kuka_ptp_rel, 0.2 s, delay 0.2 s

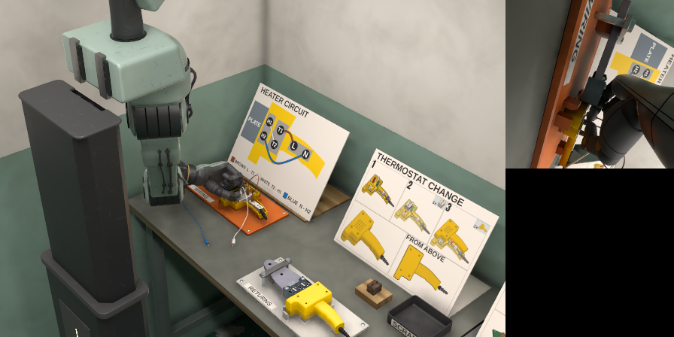R joints -57 28 42 -76 -81 32, 562 294 56, 34 -87 -36, 93 37 0, 0, tips 20 44 129, 25 66 131, 8 55 76, -14 52 68. Torso joints 739. Camera -674 -1139 1396, 56 62 -55, 74 -67 -1

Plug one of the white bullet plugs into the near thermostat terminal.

PTP_REL {A1 -0.87, A2 -1.43, A3 7.17, A4 1.43, A5 -2.06, A6 -5.15}
GRIP(6.2)
SET_thumb({thumb_x 0.9, thumb_y -8.3, thumb_z 0.4})
SET_index({index_x -0.5, index_y 6.9, index_z -1.0})
SET_middle({middle_x 0.0, middle_y -1.0, middle_z 3.9})
SET_ring({ring_x 0.0, ring_y -2.0, ring_z 2.9})
